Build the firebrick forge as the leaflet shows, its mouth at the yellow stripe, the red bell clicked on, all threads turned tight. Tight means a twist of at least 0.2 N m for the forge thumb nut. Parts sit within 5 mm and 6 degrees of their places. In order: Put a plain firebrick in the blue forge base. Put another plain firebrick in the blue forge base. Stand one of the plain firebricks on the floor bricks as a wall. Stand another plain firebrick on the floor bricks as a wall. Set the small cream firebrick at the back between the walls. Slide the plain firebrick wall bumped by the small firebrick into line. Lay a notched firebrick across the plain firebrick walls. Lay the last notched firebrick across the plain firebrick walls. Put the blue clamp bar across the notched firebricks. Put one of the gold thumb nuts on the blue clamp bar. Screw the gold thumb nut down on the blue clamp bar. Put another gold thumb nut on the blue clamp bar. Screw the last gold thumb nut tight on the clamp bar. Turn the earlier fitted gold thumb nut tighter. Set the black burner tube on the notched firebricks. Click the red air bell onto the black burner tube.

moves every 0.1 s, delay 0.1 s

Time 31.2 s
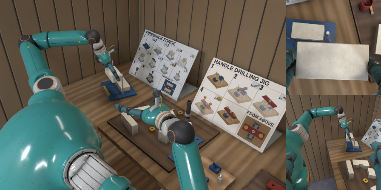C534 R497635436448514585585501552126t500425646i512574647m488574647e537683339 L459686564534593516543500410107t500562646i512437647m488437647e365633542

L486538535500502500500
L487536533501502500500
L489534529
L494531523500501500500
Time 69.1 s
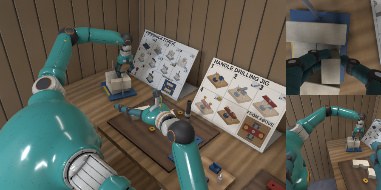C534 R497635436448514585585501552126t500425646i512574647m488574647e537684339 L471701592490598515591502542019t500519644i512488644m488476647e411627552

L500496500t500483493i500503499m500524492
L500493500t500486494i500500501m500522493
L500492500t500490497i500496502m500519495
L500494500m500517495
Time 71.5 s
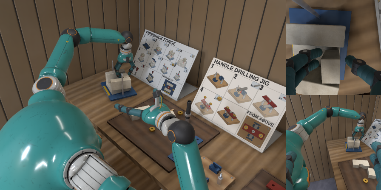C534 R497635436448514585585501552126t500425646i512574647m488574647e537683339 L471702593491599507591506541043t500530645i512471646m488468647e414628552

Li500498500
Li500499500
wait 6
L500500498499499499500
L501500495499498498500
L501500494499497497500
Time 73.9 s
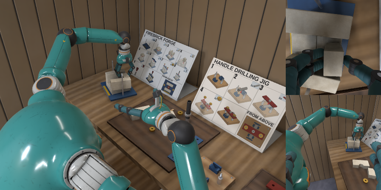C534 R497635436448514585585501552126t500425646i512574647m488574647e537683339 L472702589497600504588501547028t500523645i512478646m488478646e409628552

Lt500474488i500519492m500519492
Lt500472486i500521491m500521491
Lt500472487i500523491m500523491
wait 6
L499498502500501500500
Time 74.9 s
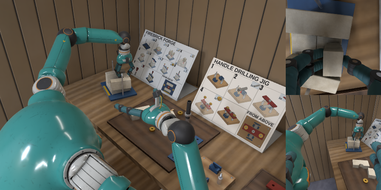C534 R497635436448514585585501552126t500425646i512574647m488574647e537683339 L472702589497600504588501547025t500521644i512478646m488478646e409628552

L499497503500502500500
L498497505500503500500
L498499506500504500500
L497500507500504500500
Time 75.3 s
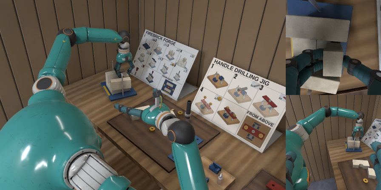C534 R497635436448514585585501552126t500425646i512574647m488574647e537683339 L471701591497600504590501543025t500521644i512478646m488478646e409628552

L498500506500503500500
L498501504
L499503502500501500500t500479491i500518494m500518494
L500503501t500493498i500506499m500506499
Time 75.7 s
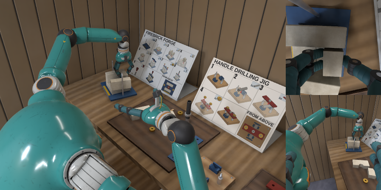C534 R497635436448514585585501552126t500425646i512574647m488574647e537683339 L470702593497600504592501540025t500521644i512478646m488478646e409629552

Lt500501500i500499500m500499500
Lt500502500i500498500m500498500
Lt500503500i500497500m500497500
Lt500503500i500497500m500497500
hold
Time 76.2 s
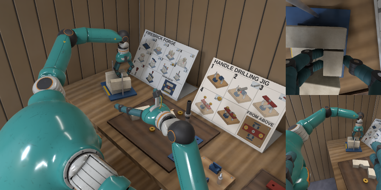C534 R497635436448514585585501552126t500425646i512574647m488574647e537684339 L471702593497600504592501540033t500526645i512475646m488475646e410629552

Lt500502500i500498500m500498500
Lt500502500i500498500m500498500
Lt500503501i500498500m500498500
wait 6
L500492500t500509500i500491500m500491500
L500484499500500501500t500517500i500483500m500483500
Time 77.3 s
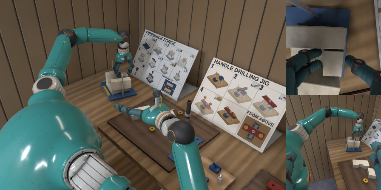C534 R497635436448514585585501552126t500425646i512574647m488574647e537684339 L471702593497600504592501540040t500529646i512472646m488472646e409629552

L499482496502501501500t500524500i500476500m500476500e498490497
L499486493504501502500t500524500i500473500m500473500
L499490491505501502500t500528500i500472500m500472500
L500494490506502502500i500482500m500482500
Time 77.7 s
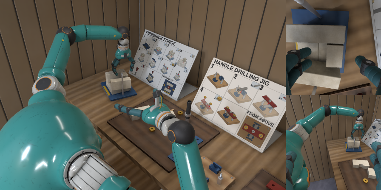C534 R497635436448514585585501552126t500425646i512574647m488574647e537684339 L470695591495600508592501539092t500555646i512445647m488445647e408625551

L500497490507502503500i500488499m500488499
L499498489506502503500t500505499
L499498489506502503500
L499498489506501502500
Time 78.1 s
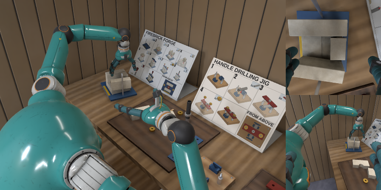C534 R497635436448514585585501552126t500425646i512574647m488574647e537684339 L470693587492598518593501536124t500572646i512430647m488430647e405624550

L499498489507502502500i500499500m500499500
L499499489507502503500
L499499489506502503500
L500499489506502502500
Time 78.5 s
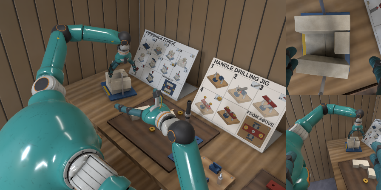C534 R497635436448514585585501552126t500425646i512574647m488574647e537684339 L470693582489595528594501533126t500573645i512428646m488428646e404622550

L499499489506502502500
L499499489507502502500
L499500489507502502500
L499500488506501502500
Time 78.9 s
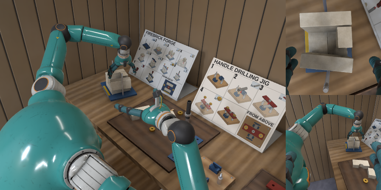C534 R497635436448514585585501552126t500425646i512574647m488574647e537684339 L469692577488592538595500530126t500573645i512428646m488428646e404621550

L499501489506501502500
L500501489507502502500
L499502489507502502500
L499502490506502502500
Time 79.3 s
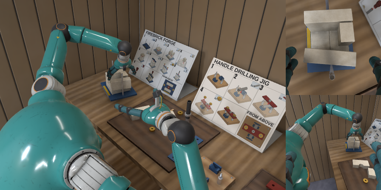C534 R497635436448514585585501552126t500425646i512574647m488574647e537684339 L469692573486587547596500528126t500573645i512428646m488428646e406621549

L499503493505502501500
L499504495504501501500
L499506498e505497499
L499507500501500501500
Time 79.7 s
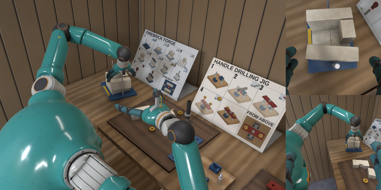C534 R497635436448514585585501552126t500425646i512574647m488574647e537683339 L468694570486583553597500526126t500573645i512428646m488428646e407620549

L500504501
hold
L500500500
hold
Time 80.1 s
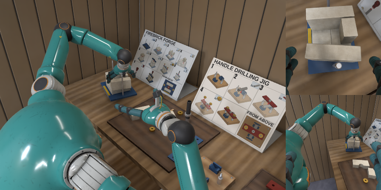C534 R497635436448514585585501552126t500425646i512574647m488574647e536684339 L468695570485583554597501526126t500573645i512428646m488428646e408620549

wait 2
L500505503
L500510506501501499500
L499513507
L498513507500500500500t500495500i500505500m500505500
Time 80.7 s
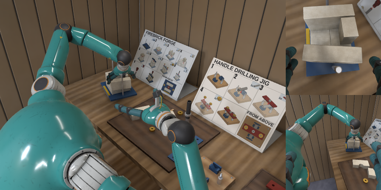C534 R497635436448514585585501552126t500425646i512574647m488574647e536683339 L468699572486583555597500525126t500573645i512428646m488428646e408621550

L498512507t500488500i500512500m500512500
L499509505t500491503i500506502m500507502
L500505502t500499500i500502500m500502500
Lt500498501i500505501m500505501
